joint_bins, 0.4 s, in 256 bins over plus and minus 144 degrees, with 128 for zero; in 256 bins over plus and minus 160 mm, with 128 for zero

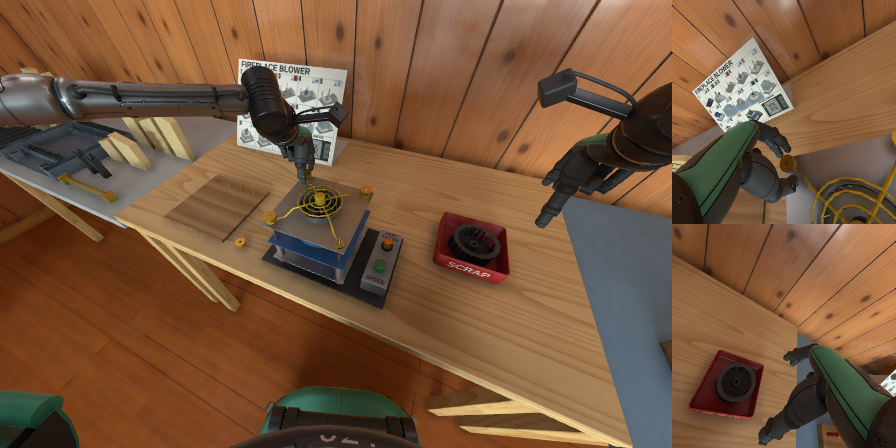R joints 116 82 -95 132 -116 94 -99, 438 -322 228, 0 0 -100, 82 -57 0, 96, tips 15 -12 123, 23 106 124, 6 106 126, -10 40 66, -22 39 60. L joints 115 41 -109 104 65 -63 71, 574 111 166, 1 -1 -100, -100 1 -1, 34, tips 15 -22 124, 24 -71 125, 6 -71 125, -10 -40 66, -21 -39 59. Torso joints 233. Base. Head 4 41. Camera 142 6 481, 66 5 -75, 7 -100 -1

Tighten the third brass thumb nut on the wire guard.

128 128 128 128 128 128 128 255 128 128 128 128 128 128 128 128 128 128 128 128 128 128 128 126 114 129 116 133 103 164 89 128 128 128 128 128 128 128 128 128 128 128 128 128 128 128 128 128 128 128 128 128
